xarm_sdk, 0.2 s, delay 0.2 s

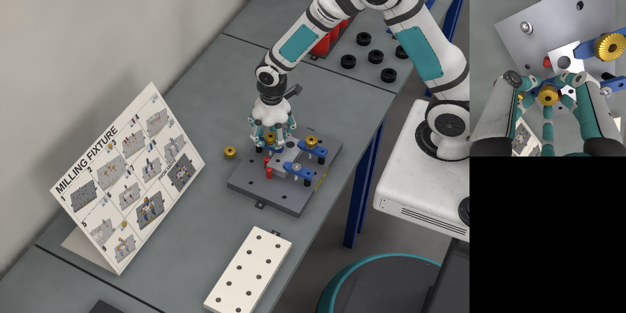R 510 10 103, 0 0 -100, -21 98 0, 48, tips 0 -32 146, 31 -10 147, 19 26 146, -19 26 146, -31 -10 147. Base. Camera 18 1176 1497, 30 -58 -76, -90 -44 -2
arm.set_servo_cartesian([510.5, 10.0, 103.0, -180.0, -0.2, -168.0])
arm.set_gripper_position(258)
arm.move_thumb(0.0, -32.0, 146.5)
arm.move_index(31.0, -10.2, 146.6)
arm.move_middle(18.7, 25.6, 146.3)
arm.move_ring(-18.9, 26.2, 146.4)
arm.move_little(-30.8, -10.4, 146.7)
base.move(0.0, 0.0, 0.0)

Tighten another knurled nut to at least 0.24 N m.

arm.set_servo_cartesian([509.9, 10.8, 103.1, -180.0, -0.4, -119.0])
arm.set_gripper_position(163)
arm.move_thumb(0.0, -21.4, 146.5)
arm.move_index(20.1, -7.1, 146.7)
arm.move_middle(12.5, 17.3, 146.3)
arm.move_ring(-12.7, 17.9, 146.4)
arm.move_little(-20.0, -6.7, 146.8)
